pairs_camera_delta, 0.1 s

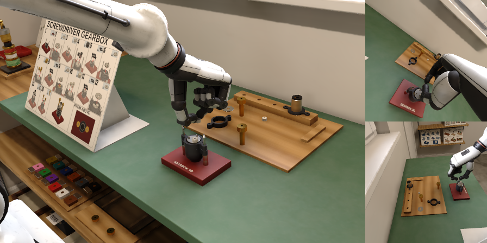R 37 -1 928, 9 86 51, 73 -40 55, 0, tips 24 52 155, 26 79 157, 10 64 89, -15 61 80, -31 59 72. Base. Camera 566, -8 -87 -49

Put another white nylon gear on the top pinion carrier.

position x=-4 y=+20 z=+3 rotation rx=-0.9 ry=+1.2 rz=+1.0 thumb thumb_x=+2 thumb_y=+9 thumb_z=-4 index index_x=+1 index_y=-7 index_z=-4 middle middle_x=+0 middle_y=+0 middle_z=+0 ring ring_x=+0 ring_y=+0 ring_z=+0 little little_x=+1 little_y=+0 little_z=+0 | base forward=+0 left=+0 turn_left=+0.0
